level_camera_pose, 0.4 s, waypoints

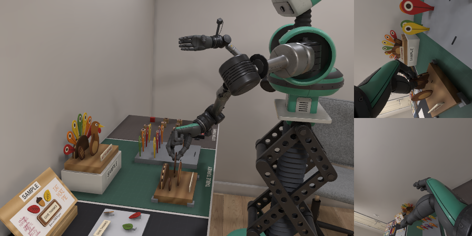R 80 131 1627, -37 1 -93, -93 5 37, 96, tips 15 -12 123, 21 106 124, 4 106 125, -13 107 122, -28 104 102. L 24 497 1106, -19 64 -74, 98 6 -20, 0, tips 15 -42 124, 23 -55 125, 6 -55 125, -11 -42 56, -22 -41 51. Base. Camera 589, 2 30 95, 100 -5 0
R520533657463501407407505537096t500500500i500500500m500500500r500500500l500500500 L506624526481564426598506480000t500500500i500500500m500500500r500500500l500500500 B500500500

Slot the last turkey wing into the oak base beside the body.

L506625527480564426598506479000t502479491i498511495m500511494r500502501
